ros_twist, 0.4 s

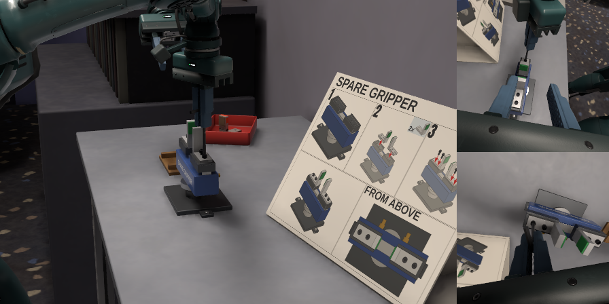R 450 10 187, 1 0 -100, -50 87 0, 5. L 435 174 265, 0 -82 -58, -100 1 -1, 42. Base. Camera 144 -1207 541, 27 91 -31, 96 -28 0

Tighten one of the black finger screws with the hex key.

right_twist: {linear: {x: 0.001, y: 0.005, z: 0.000}, angular: {x: 0.01, y: -0.01, z: -2.23}}
right_gripper: {position: 0.000}
left_twist: {linear: {x: 0.000, y: 0.000, z: 0.000}, angular: {x: 0.00, y: 0.00, z: 0.00}}
left_gripper: {position: 0.042}
cmd_vel: {linear: {x: 0.000, y: 0.000}, angular: {z: 0.000}}
